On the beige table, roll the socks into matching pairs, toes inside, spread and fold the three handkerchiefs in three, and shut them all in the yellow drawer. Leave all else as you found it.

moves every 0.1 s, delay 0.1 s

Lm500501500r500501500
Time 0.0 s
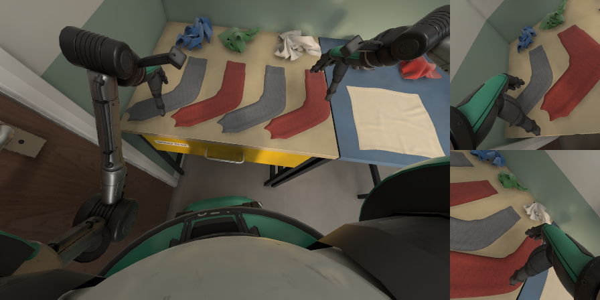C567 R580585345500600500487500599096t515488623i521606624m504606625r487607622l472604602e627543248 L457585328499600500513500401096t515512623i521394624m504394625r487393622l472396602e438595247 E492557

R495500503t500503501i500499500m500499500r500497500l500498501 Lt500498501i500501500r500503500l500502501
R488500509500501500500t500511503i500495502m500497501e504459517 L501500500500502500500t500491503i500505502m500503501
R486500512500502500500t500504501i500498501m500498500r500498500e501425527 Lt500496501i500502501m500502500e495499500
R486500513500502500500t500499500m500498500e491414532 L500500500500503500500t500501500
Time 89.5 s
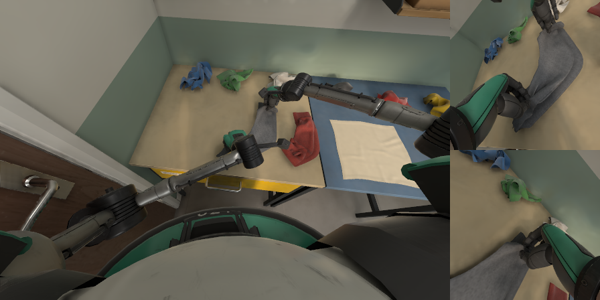C562 R551627372500600500485500599000t516543622i519558625m504557625r487552621l473555610e608553286 L514626317500600500519500402000t516456622i521443625m503444624r487449622l472447609e441593259 E492557

R500500500 L500500500
hold
hold
hold
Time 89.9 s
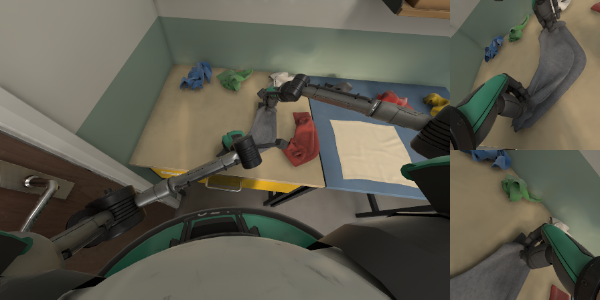C562 R551628373500600500485500599000t516543622i520558625m504557625r487552621l473555610e607554286 L514627317500600500519500402000t516456622i521443625m504444624r487449622l472447609e441593259 E492557

hold
Rt502518492i501485495m500494497 Lt501487495m501504499r500499500
Rt501513495i501488496m500495498 Lt500494498i500508498m501502500r500498500l500498500
Rt501512495i500489496m500496498 Lt499504501i500501499m501498500r500493500l500495500
Rt500506498i499493498m500498499r500503500l500503500 Lt499509502i500498500m500496500r500492500l501494500
Rt499496501i500499499m500501500r500506500l500505500 Lt499510502i500497500l500494500
Rt499492502i501502500m500502500r500507500l500505499 Ll500496500
Rt499489502i501505500m500505500r500508500l500508500 Lt500505500i500497500m500497500r500497500l500495500
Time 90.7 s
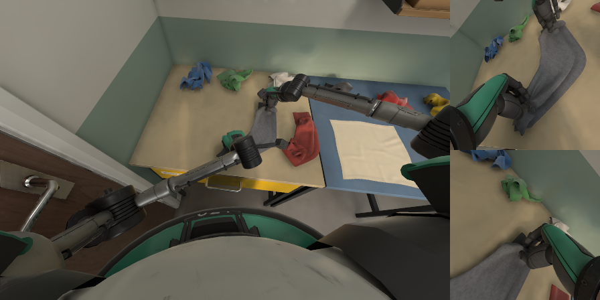C562 R551628373500600500485500599002t516541622i521558625m504558625r487555621l473557610e607554286 L514627317500600500519500402008t515464624i521441625m504441625r487441622l473441609e441593259 E492557

Rt499490501 Lt500502500r500497500
Rt499496500i500503500m500502500 Li500498500
hold
Rt500499500i500502500m500502500r500503500l500503500 Lt500503500i500497500m500497500r500497500l500497500
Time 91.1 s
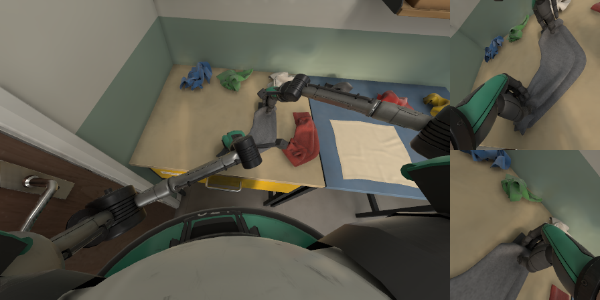C562 R551628373500600500485500599017t515530624i521562625m504562625r487563621l473565610e607554286 L514627317500600500519500402015t515468624i521438625m504438625r487437622l473436609e441593259 E492557

hold
hold
hold
Rt500497500i500503500m500503500r500503500l500503500 Lt500503500i500497500m500497500r500497500l500497500
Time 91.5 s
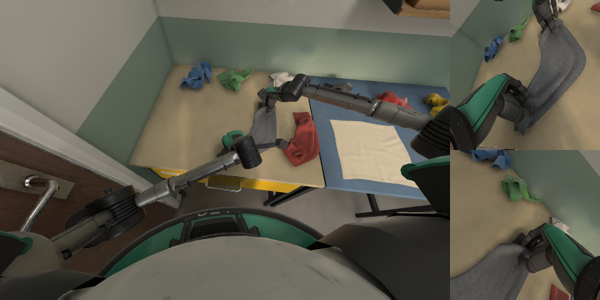C562 R551628373500600500485500599020t515530624i521564625m504564625r487565621l473567610e607554286 L514627317500600500519500402021t515471624i521435625m504435625r487435622l473433609e441593259 E492557

hold
Rr500502500l500502500 Lr500498500
hold
Rt500497500i499503500m500503500r500502500l500503500 L500500500t500503500i500497500m500497500r500498500l500497500
hold
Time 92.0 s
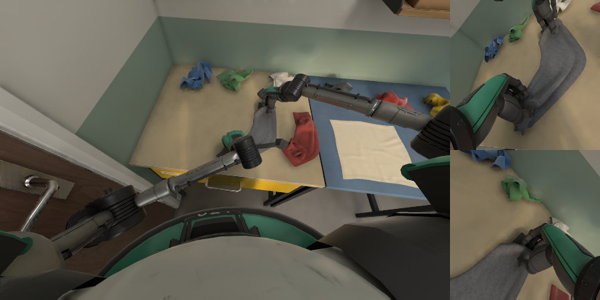C562 R551628373500600500485500599025t515527624i521567625m504567625r487568621l473570610e607554286 L514627317500600500519500402026t515474624i521433625m504432625r487432622l473430609e441593259 E492557

Ri500502500 Lr500498500
hold
R500498499t500498500i500502500m500502500r500502500l500501500 L499498500t500502500i500499500m500499500r500498500l500499500
R500496498500499500500 L498496500500502500500
R499491496500498500500t501497500i500502500m500502500r500503500l500502500 L496491500500504500500t500502500i500498500m500498500r500498500l500498500
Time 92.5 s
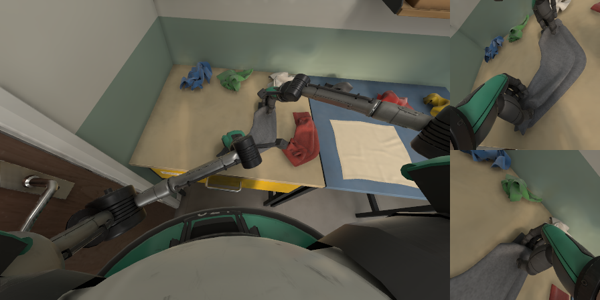C562 R551628373500600500485500599032t514524624i521571625m504571625r487571621l473573610e607554286 L513626317500600500519500402032t515477624i521430625m504429625r487429622l473427609e441593259 E492557

R499485494500497500500 L493485500500505500500l500498500e489495505
R499480492500497500500t500497500i500502500m500502500r500502500l500503500 L491479500500505500500t500503500i500497500m500497500r500497500l500497500
R499475489500496500500 L489475500500505500500r500498500
R499472487500497500500t500497500i500503500m501503500r500502500l500503500 L487473500500505500500t500503500i500497500m500497500r500497500l500497500
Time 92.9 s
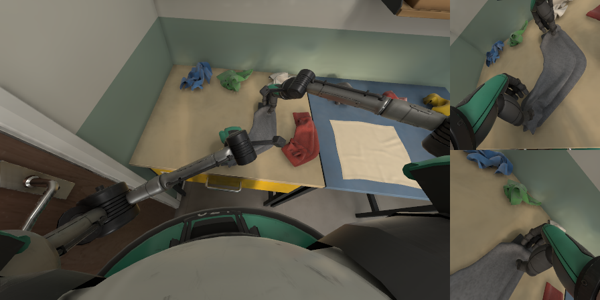C562 R551622370500600500481500598037t515521624i521573625m503573625r487574621l472576610e610552285 L511620317500600500512500401037t515479624i521427625m504427625r487426622l473424609e437592261 E492557

R499470487500497500500e511484493 L486470500500505500500
R498475488499497500500m500501500 L488473500500504500500
R499485493 L493485500
hold
